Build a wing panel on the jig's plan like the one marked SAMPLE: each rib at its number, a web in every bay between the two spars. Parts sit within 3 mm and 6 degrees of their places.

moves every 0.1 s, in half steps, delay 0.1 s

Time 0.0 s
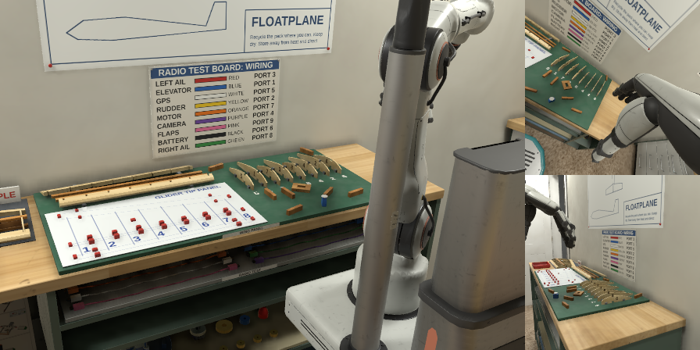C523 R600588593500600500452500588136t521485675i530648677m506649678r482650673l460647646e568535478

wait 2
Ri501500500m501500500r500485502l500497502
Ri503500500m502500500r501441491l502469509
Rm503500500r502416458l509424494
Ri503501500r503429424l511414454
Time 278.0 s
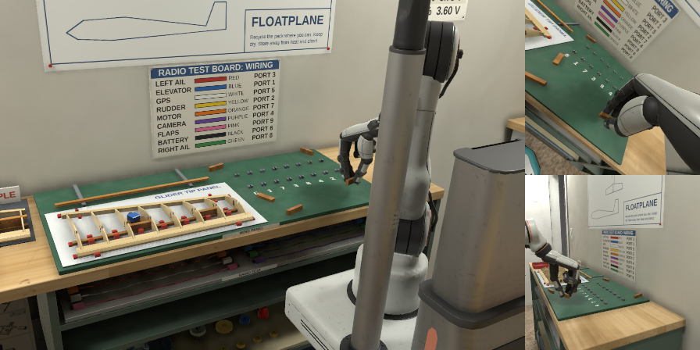C523 R566637600499600503439498579006t521552677i534578679m509581678r486559584l469558576e575534483

R414472490500506500500
R407484488500508500500
R407492488499508502500
R405496485501508503500
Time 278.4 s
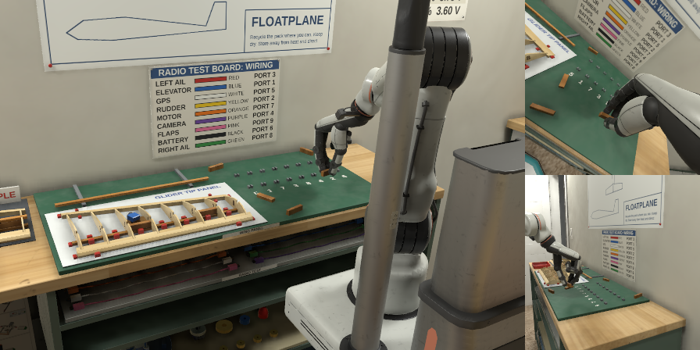C523 R549634598500600502443498582006t521552677i534578679m509581678r486559584l469558576e578535476

R403500480501508503500
R407498475501508503500
R408498471501508503500
R412498466501506503500
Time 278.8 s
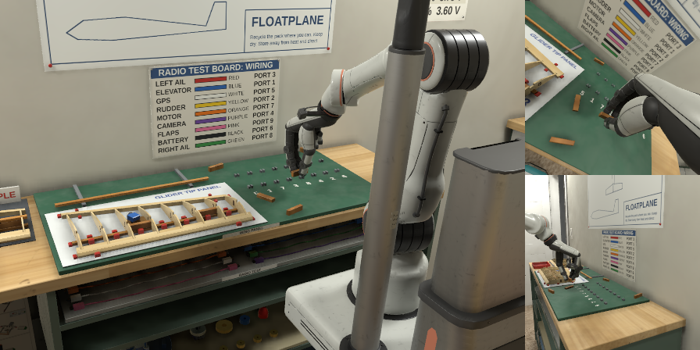C523 R528634593500600502449498586006t521552677i534578679m509581678r486559584l469558576e584535475

R416500461499506504500
R418500456499508504500
R420500450499508502500
R420500444499506502500
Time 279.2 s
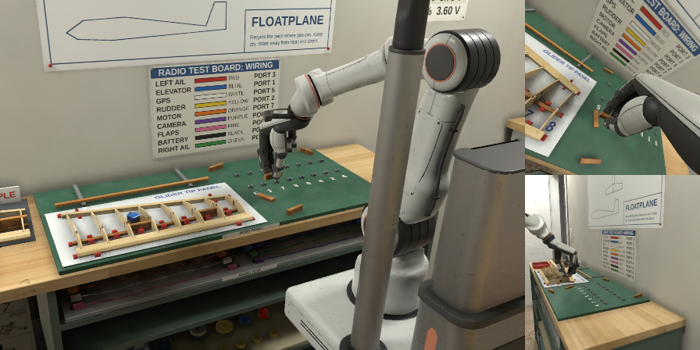C523 R510633584500600503454498589006t521552677i534578679m509581678r486559584l469558576e588535478

R424500441497506503500
R426504439497508503500
R428508440497508501500
R436514443
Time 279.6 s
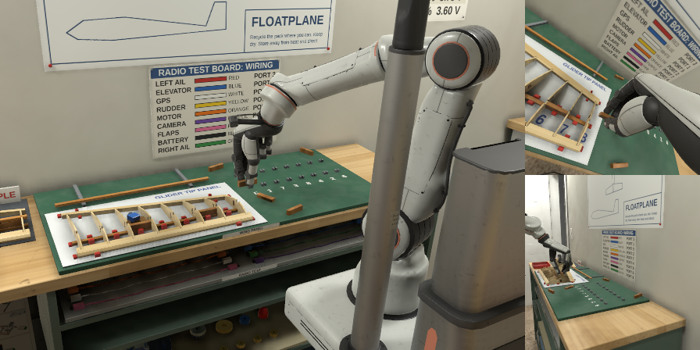C523 R492634570500600503460497592006t521552677i534578679m509581678r486559584l469558576e589534484

R445520451497502501500
R461524467
R481524482
R496514494
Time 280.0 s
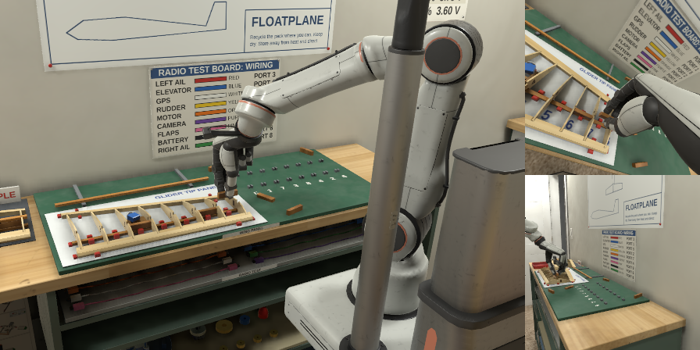C523 R484639564500600502461498592006t521552677i534578679m509581678r486559584l469558576e585534489

R501504498
Rt502506498m500497499r500501499
hold
hold
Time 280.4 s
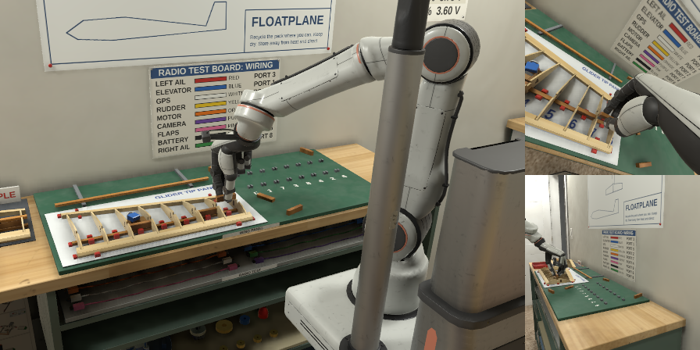C523 R484640563499600502461498592006t521552677i534578679m509581678r486559584l469558576e585534489

hold
R504498501
hold
hold
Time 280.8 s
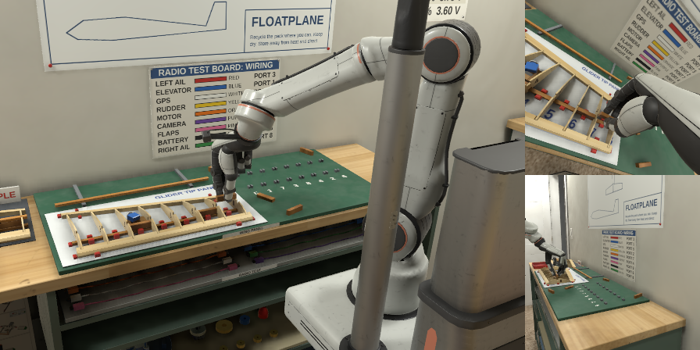C523 R484640564499600502461498592006t521552677i534578679m509581678r486559584l469558576e585534489

hold
R504502501502498501500
R506506502503498503500
R508508501505496504500
R507508498505496504500
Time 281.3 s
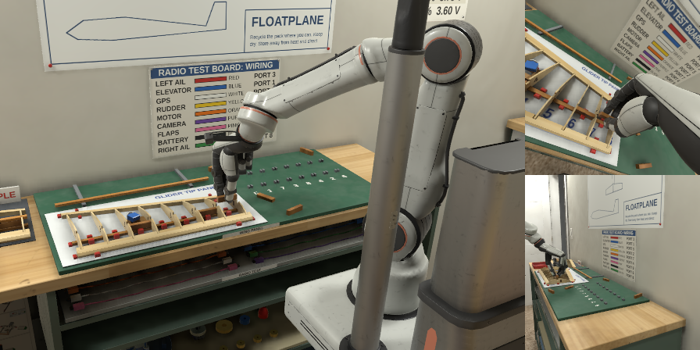C523 R485641564498600504459495591006t521552677i534578679m509581678r486559584l469557576e586534488

R503510499
R503512499
R502510501
R502510501
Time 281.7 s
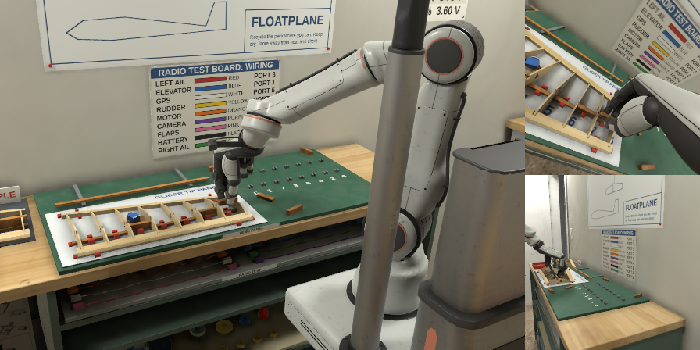C523 R485643564497600505458494591006t522552677i534578679m509581678r486559584l469557576e586534488

R502510501
R503510499
R503510499
R500510500
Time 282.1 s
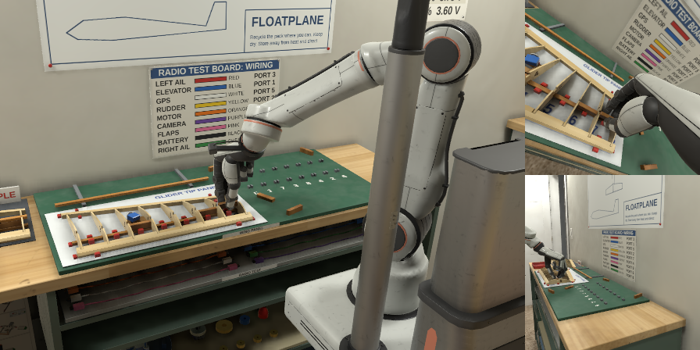C523 R485646564497600505458494591006t522552677i534578679m509581678r486559584l469557576e585534489

R500510500
R502508501
hold
hold
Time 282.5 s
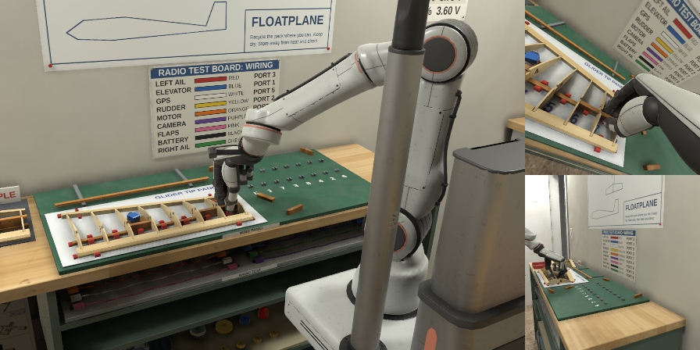C523 R485647564497600505458494591006t522552677i534578679m509581678r486559584l469557576e584533489

R502498501t501505499i499497499
Rt500502500i500499500m500499500
R502496501t500499500i500501500m500501500
R502494501t500499500i500501500
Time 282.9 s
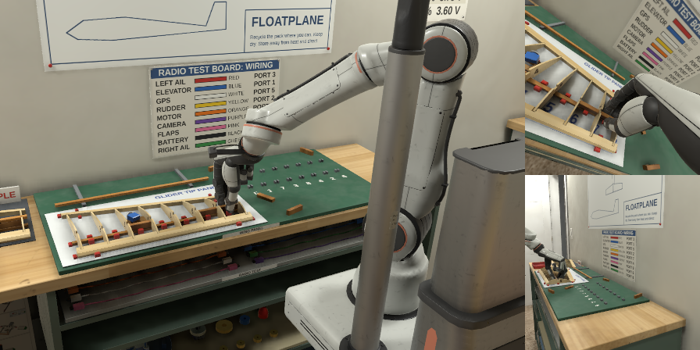C523 R485647564497600505458494591007t521552677i534579679m509581678r486559584l469557576e584533489

R500490500t500498500i500502500m500502500
R500486500t500498500i500503500m500503500
R502476501t500496500i500504500m500504500
R502468501t500497500i500505500m500502500r500499503l500499502
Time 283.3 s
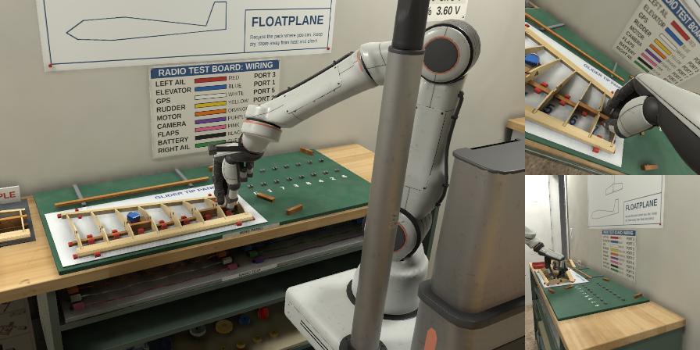C523 R485644564497600505458494591013t521549677i534582679m509584678r486559584l469557576e586534488

R502468501t500499500r500501505l500500504
R500476500r500500505l500500505
R500486500i500500499r500501504l500500504
Rr500500503
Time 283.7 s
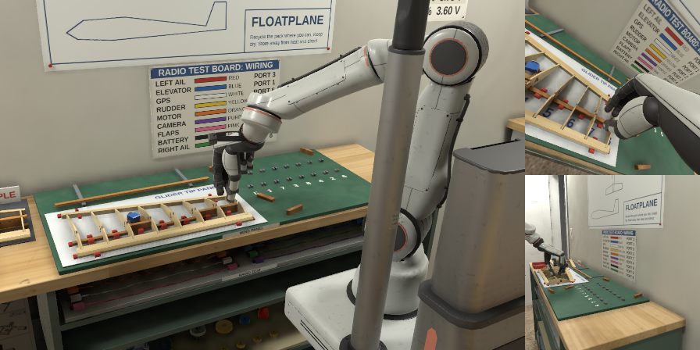C523 R485639564497600505458494591016t521548677i534586679m509585678r486559589l469557581e588534487

Rr500500503l500500502
Rr500499502l501500502
R502498501
Rt500493501i500509503m499496496r500499501l501499501
Rt499475503i498529505m498481479r500499501
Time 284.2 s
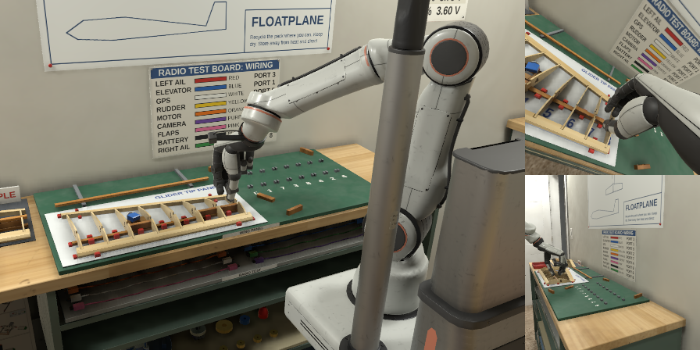C523 R485638564497600505458494591018t521547677i534587679m509584677r486558592l470557584e588534487

Rt500453502i496544503m499475453r500499501l500499501
Rt500448497i492549496m500485442
Rt501461495i493535494m502498453
Ri491518494m501502475
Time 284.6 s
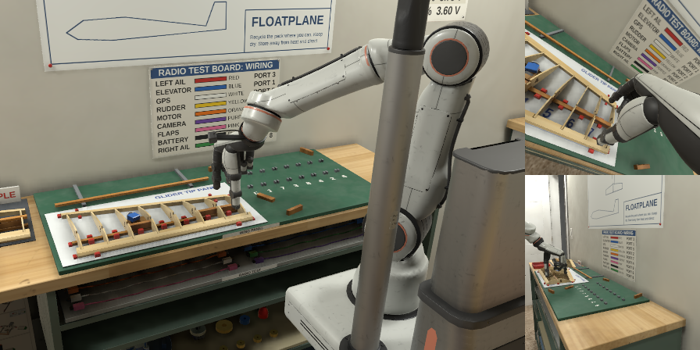C523 R485638564497600505458494591081t521496678i528637680m508561621r486558593l469556584e588534487

Rl501500500
Ri497501499
hold
hold
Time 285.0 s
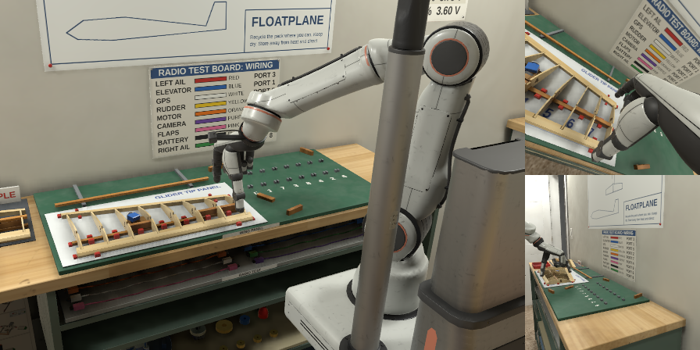C523 R485638564497600505458494591099t522484675i522648676m509562606r486558593l470556584e588534487

R496494499t500509501i500488502
R491490497t500515501i500483502
R489488496t500516501i500482501
R488488498500498500500t500514500i500486500
R486488497t500514500i500487500
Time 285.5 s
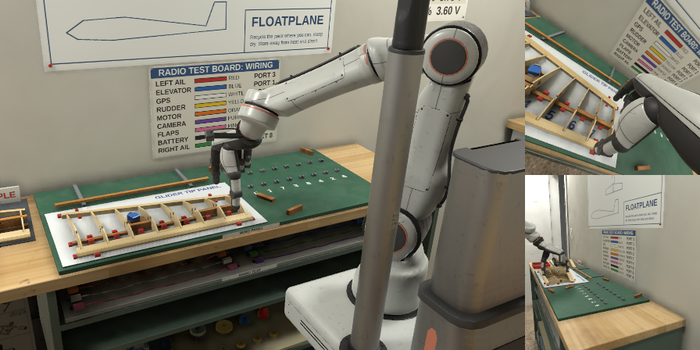C523 R483637563497600505458494591074t522500676i522629678m509562606r486558593l470556584e588534488

R481490495498498499500t500515500i500486500
R473492492496496499500t500513500i500486500
R467494490496494499500t500511500i500487500
R465492490498492499500t500510500i500488500
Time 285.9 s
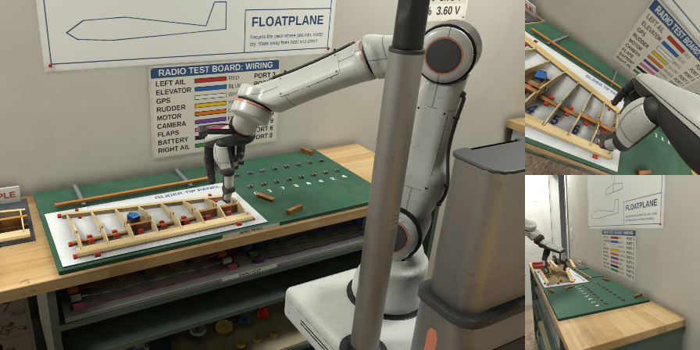C523 R478635562498600504456496590048t522517676i522612678m509562606r486558593l470556584e584533490

R464492489498492499500t500509500i500489500
R464494489496494499500t500509500i500489500
R463498491496494499500t500509500i500491500
R463498491496492501500t499510500i499496500
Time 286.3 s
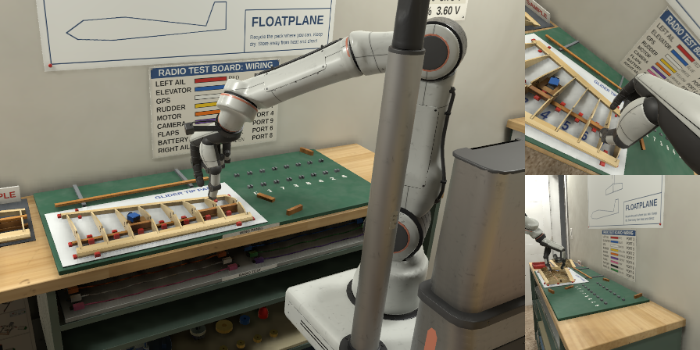C523 R470634559499600502451498587030t522529676i522598678m509562606r486558593l470556584e578533493

R464498489496492501500t499500500
R462498488496492499500t500503499i500495499m500500498r500500499l500500499
R462498488496492499500t500502500i500498500m500501500r500499500l500500501
R462498488496492499500m500500501
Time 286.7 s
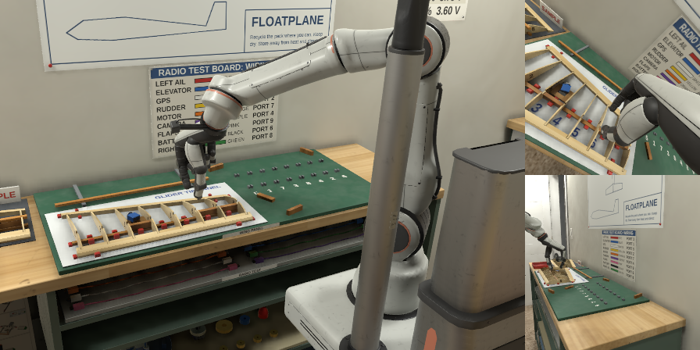C523 R461634556501600499446502584022t521534676i522594678m509562604r486558593l470556584e571533496

R462496488498492499500t500503501m500500501r500500501l500500501
R462496488497492501500t500501500i500499500
R464498489496492501500t500504499i500494499m500500498r500501498l501500498
R463500491496492499500t500502500i500499500m500501500r499500500l501500499
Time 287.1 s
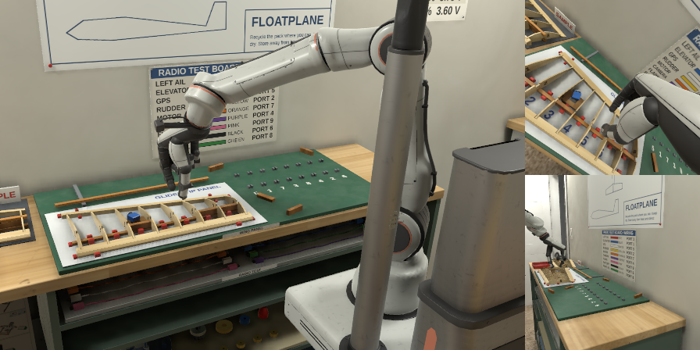C523 R452633554502600497441504580019t521537677i522594678m509562605r486557594l470556585e565534498

R461500490496492499500t500505499i500497499m500500499r500500499l500500498
R462502488496492499500t500500501i499503501m500500501r500500501l500500501
R462502488496492499500m500500501r500500501
R464502489498492499500
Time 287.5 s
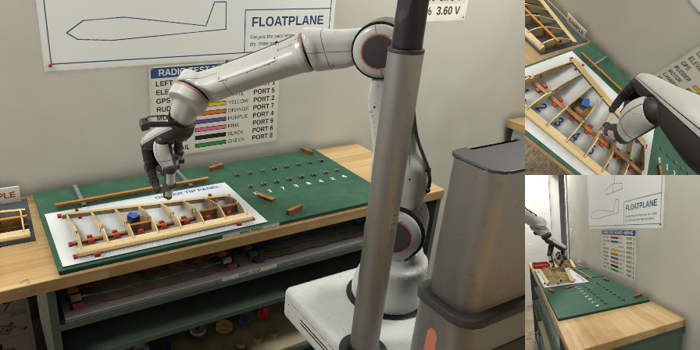C523 R443634551505600494436508576015t521540676i522593678m509562604r486557593l470556584e557536501

R464502489498492499500t500499500
R468506489498494499500
R469510491497494501500
R469512491497496501500
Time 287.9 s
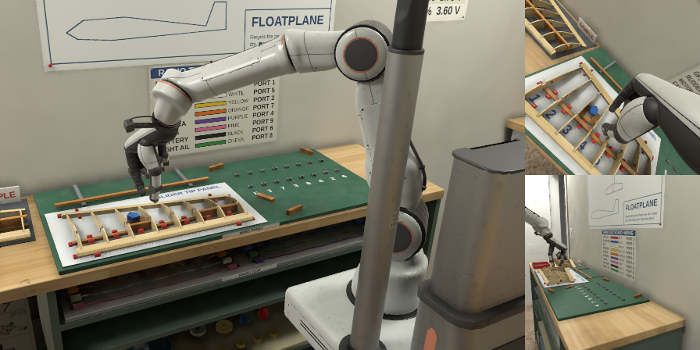C523 R434636549507599493432510572018t521539677i521594679m509562605r486557594l470556585e550538502

R472512490498496499500
R477512492498496499500
R485512495
R491512497i501500500m499500500
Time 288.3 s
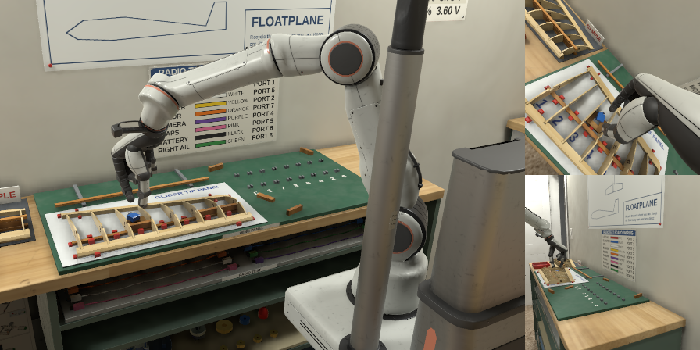C523 R429639547509599491430512570018t521539677i521594679m509562605r486557594l470556585e544540504

R495512496
R498512499
R498512499
hold
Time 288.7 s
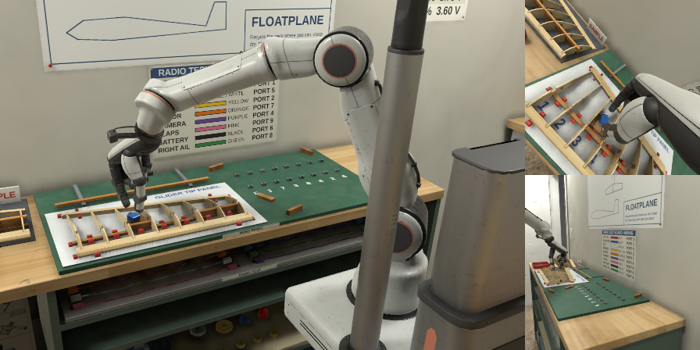C523 R427642547508599491430512570017t521539677i523594679m508562605r486557594l470556585e542541504

hold
hold
R503498499
hold
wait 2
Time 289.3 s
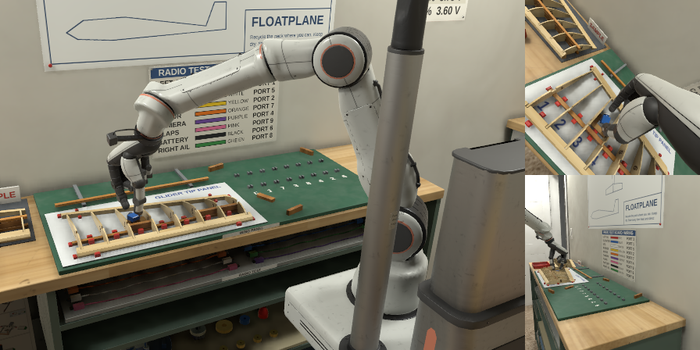C523 R427642546508599492430512570017t521539677i523594679m508562605r486557594l470556585e542541504

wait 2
R505506498500496500500
R506516496
R506520496502498501500
R503518497
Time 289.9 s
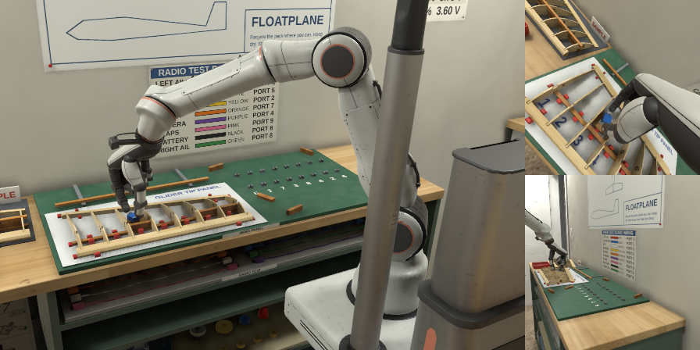C523 R428646546509599492429512569017t521539677i523594679m508562605r486557594l470556585e542541504

R503510499
hold
hold
hold
R502498501m499500500
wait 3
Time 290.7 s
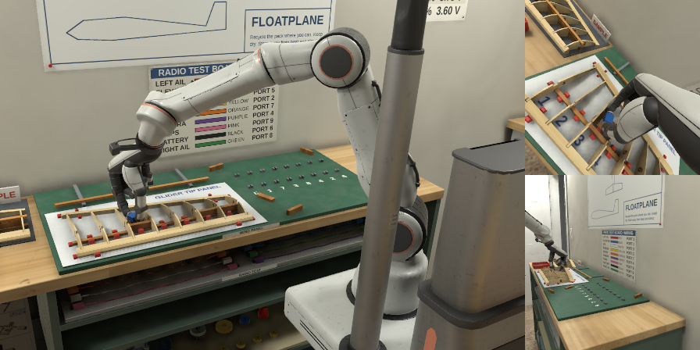C523 R428647546508599492429511569017t521539677i523594679m508562605r486557594l470556585e542541504

R503500499i500500499m499500500
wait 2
Ri500501500m499500500
Ri501501501m498500500
hold
Ri501501500
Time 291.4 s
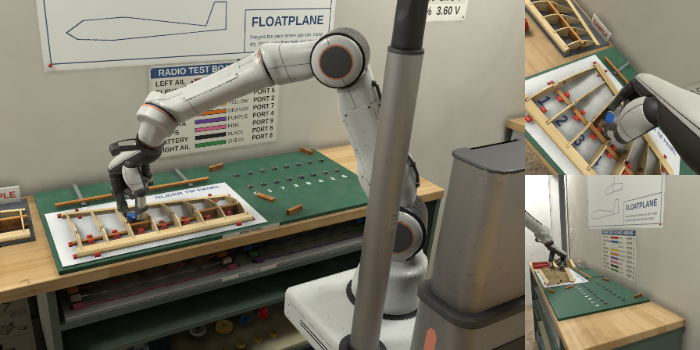C523 R428648546508599493429511569017t521539677i525593678m505562605r486557594l470556585e542541504

Ri501501500m499500500
R502500501i501501500m499500500
Ri501501500
Rm499500500
Ri501501500m498500500
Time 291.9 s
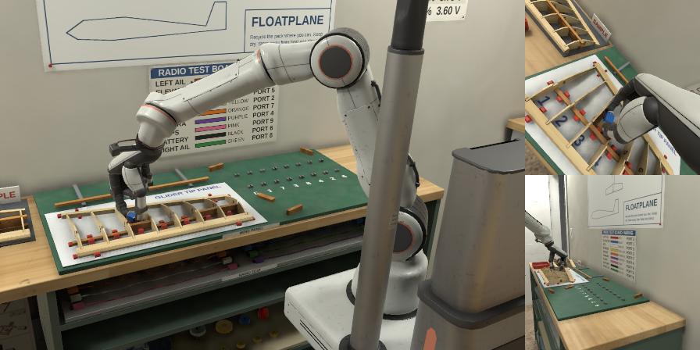C523 R428648546508599492429511569017t521539677i527594678m505562606r486557594l470556585e541541504

hold
hold
hold
R503500499i500501500
Rm499500500
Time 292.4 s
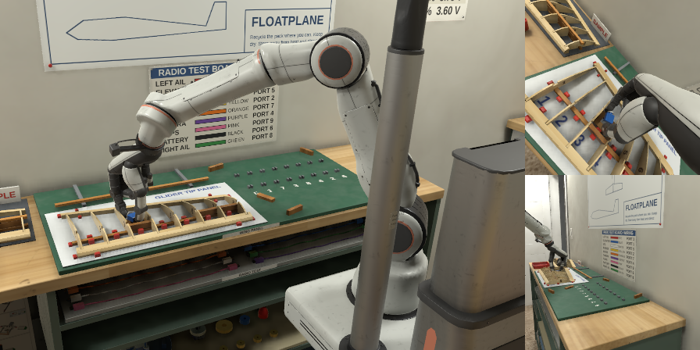C523 R428648546508599493429511569018t521539677i528594678m503562605r486557594l470556585e541541504

Rm498500500
Ri499500500
hold
Ri498500500
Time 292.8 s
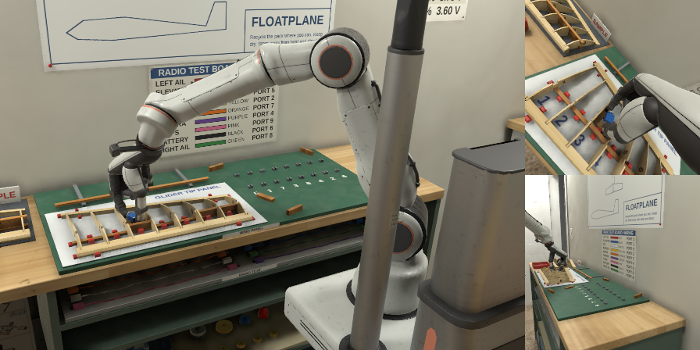C523 R428648546508599493429511569018t521539677i529594678m502562605r486557594l470556585e541541504

Rm498500500
R504498499503504503500i497500500
R508496501508510507500i496500500
R509496499508510507500i499500500
Ri502500500
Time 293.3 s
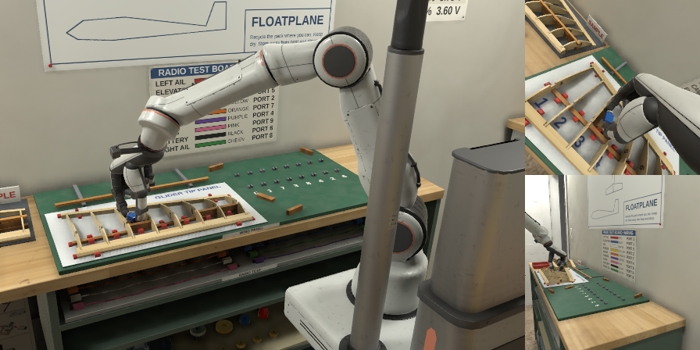C523 R428648546504600496432506573017t521539677i528594678m502561605r486557594l470556585e543540503

R502500501
R502500501500500500500
Rt500501500i499504500
Rt500505500i498500500
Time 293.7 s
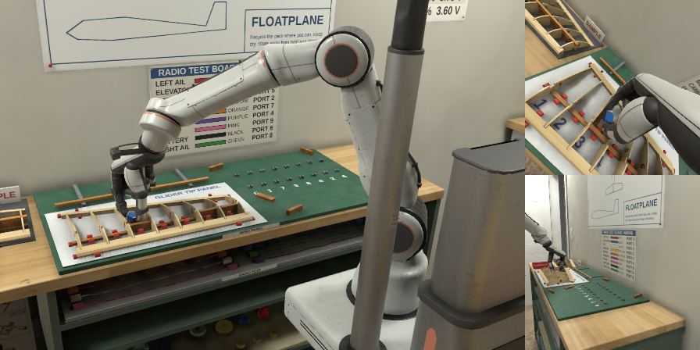C523 R428648546504600496432505574019t521539677i531596678m501562605r486557594l470556585e543540503

Ri498500500
R502498501t500506500i499500500
Rt500506500i499499500
Rt500505500r499500500
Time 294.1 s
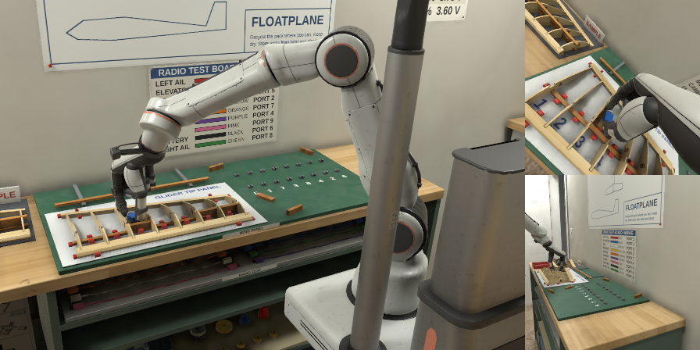C523 R428647546504600496432505574014t521543677i530597679m501561605r486557594l470556585e543540503

Rt500506499i499499499
Rt500506499
Rt500505500
Ri499501500
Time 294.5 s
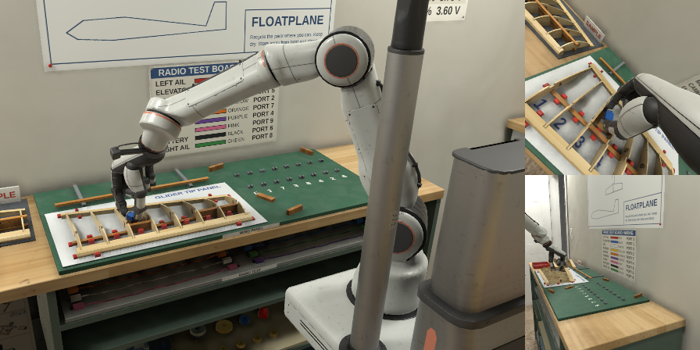C523 R428647546504600496432505574009t521548677i530596678m501561605r485557594l469556585e543540503

Rt500504500i497502500m501500501
Rt500506499i496502500m503500501
Rt500506499i495501500m504500501r501500500
Rt500505499i496505500
